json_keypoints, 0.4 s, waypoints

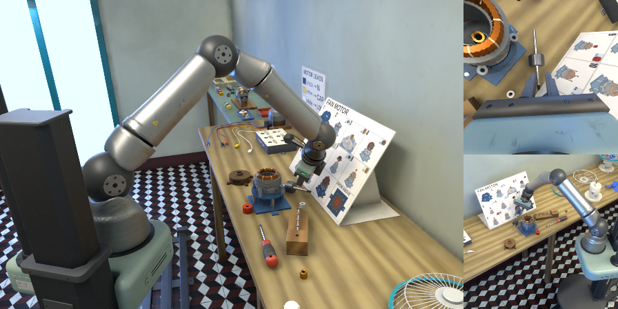R 494 -379 61, 45 30 -84, 88 -29 37, 19. Base. Camera -613 -518 610, 88 29 -38, 29 -95 -7
{"arm": {"points": [439.0, -414.9, 161.5, 476.3, -373.2, 53.6, 510.9, -384.6, 68.3]}, "base": [0.0, 0.0, 0.000]}

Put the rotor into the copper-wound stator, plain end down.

{"arm": {"points": [447.5, -408.4, 123.6, 484.7, -366.7, 15.6, 519.3, -378.0, 30.3]}}
